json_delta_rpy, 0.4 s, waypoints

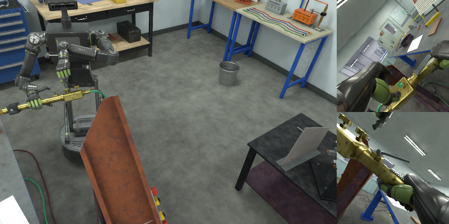R 633 -135 1040, 76 30 -57, 55 14 82, 0, tips 76 58 100, 20 33 82, 6 28 75, -8 25 73, -19 26 74. L 539 12 1177, 41 18 -89, -91 15 -39, 25, tips 15 -19 124, 15 -75 125, 6 -43 74, -10 -41 66, -22 -39 59. Base. Camera 1972 313 2141, -74 18 -65, 18 98 6

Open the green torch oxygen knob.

{"right": {"position": {"x": -1.9, "y": 0.2, "z": 4.2}, "rotation": {"roll": 1.9, "pitch": 1.6, "yaw": 0.1}, "thumb": {"thumb_x": -7.5, "thumb_y": 21.2, "thumb_z": -10.9}, "index": {"index_x": -0.4, "index_y": -2.2, "index_z": -2.5}, "middle": {"middle_x": 0.0, "middle_y": 0.6, "middle_z": -4.6}, "ring": {"ring_x": -0.1, "ring_y": 0.1, "ring_z": -2.7}, "little": {"little_x": 2.5, "little_y": -0.3, "little_z": -5.0}}, "left": {"position": {"x": 12.5, "y": 2.4, "z": -31.3}, "thumb": {"thumb_x": -0.1, "thumb_y": -0.1, "thumb_z": 0.0}, "index": {"index_x": -0.1, "index_y": 0.1, "index_z": 0.0}, "middle": {"middle_x": 0.0, "middle_y": 0.1, "middle_z": -0.2}, "ring": {"ring_x": -0.1, "ring_y": -0.2, "ring_z": -0.2}, "little": {"little_x": 0.1, "little_y": -0.1, "little_z": -0.2}}}
